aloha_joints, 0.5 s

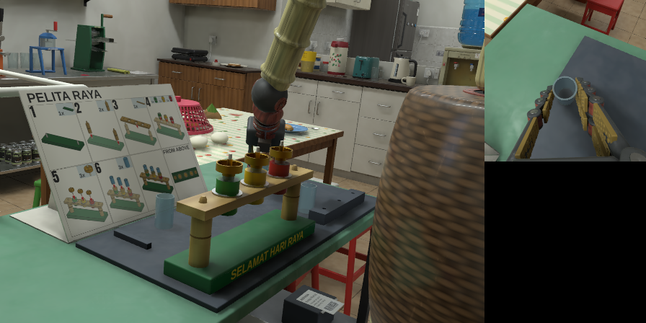R joints 21 51 46 56 -107 19 -47, 716 -359 58, 37 -48 -80, -79 -61 0, 37. Torso joints 424. Camera -76 680 410, 62 -75 -25, -75 -65 9
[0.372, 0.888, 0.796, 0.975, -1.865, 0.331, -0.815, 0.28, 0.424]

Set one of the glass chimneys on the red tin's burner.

[0.356, 0.729, 0.857, 1.082, -1.876, 0.337, -0.793, 0.25, 0.424]
